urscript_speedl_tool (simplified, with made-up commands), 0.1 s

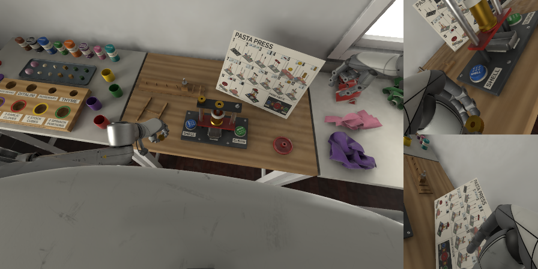R 435 427 354, 0 100 1, -45 -1 89, 14, tips 15 30 134, 17 72 136, 7 47 80, -11 44 72. L -187 709 303, 0 100 0, -63 0 -78, 19, tips 16 -32 134, 26 -68 136, 6 -67 135, -11 -44 64. Base. Head 9 66. Camera 1582, 0 91 41, 100 0 0

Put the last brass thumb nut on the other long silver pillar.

right: speedl(in_tool([0.000, 0.000, 0.000, 0.00, 0.00, 0.00]), a=5)
right: rq_move(221)
right: set_thumb([0.000, 0.000, 0.000])
right: set_index([0.000, 0.000, 0.000])
right: set_middle([0.000, 0.000, 0.000])
right: set_ring([0.000, 0.000, 0.000])
left: speedl(in_tool([0.170, -0.116, -0.113, 0.00, 0.00, 0.00]), a=5)
left: rq_move(243)
left: set_thumb([0.000, 0.000, 0.000])
left: set_index([0.000, 0.000, 0.000])
left: set_middle([0.000, 0.000, 0.000])
left: set_ring([0.000, 0.000, 0.000])
set_base([0.000, 0.000, 0.00])
set_head([0.00, 0.00])
